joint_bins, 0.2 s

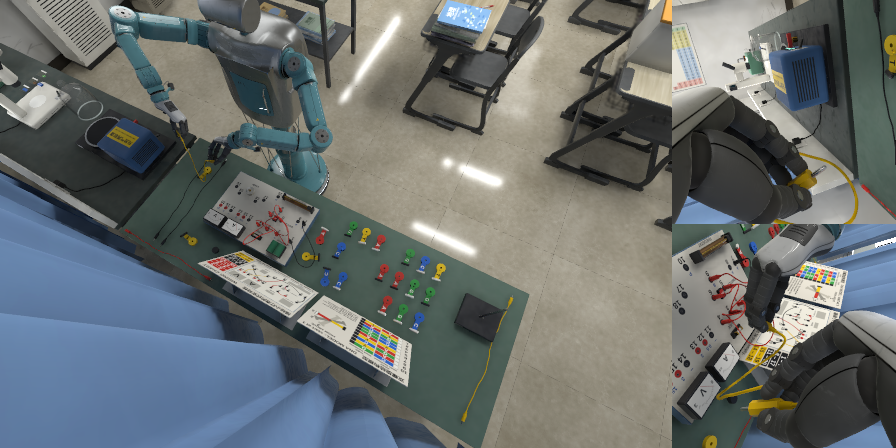R joints 130 37 -116 107 105 -35 -26, 503 -73 396, 46 -4 -89, 9 100 0, 5, tips 15 35 124, 24 55 125, 6 54 125. L joints 60 44 -53 116 75 -47 -70, 507 67 319, 77 -28 -58, 35 94 0, 8, tips 15 -33 125, 24 -56 126, 7 -57 125. Torso joints 378. Base. Camera 897 909 1378, -32 -22 -92, -47 88 -5

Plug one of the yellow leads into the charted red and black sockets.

135 120 143 110 149 108 118 0 128 128 128 128 128 128 128 128 128 112 118 117 115 112 144 119 0 128 128 128 128 128 128 128 128 128 129 128 128 128
